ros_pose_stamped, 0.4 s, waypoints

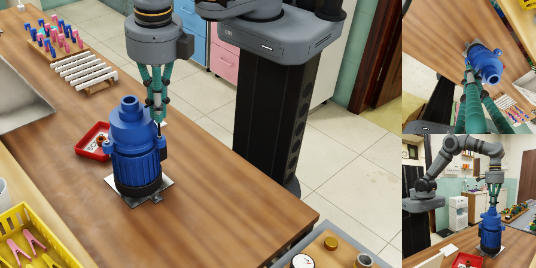R 593 135 220, 2 0 -100, 98 -20 2, 4. Base. Camera 1048 639 732, -58 -50 -64, -66 75 1
pose: {position: {x: 0.5925, y: 0.1351, z: 0.2196}, orientation: {x: 0.775, y: 0.632, z: 0.006, w: 0.005}}
gripper: {position: 0.0036}
base: {forward: 0.0000, left: 0.0000, turn_left: 0.000}

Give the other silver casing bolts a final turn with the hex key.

pose: {position: {x: 0.5920, y: 0.1380, z: 0.2185}, orientation: {x: 0.979, y: 0.205, z: 0.004, w: -0.001}}
gripper: {position: 0.0000}
base: {forward: 0.0000, left: -0.0001, turn_left: 0.000}
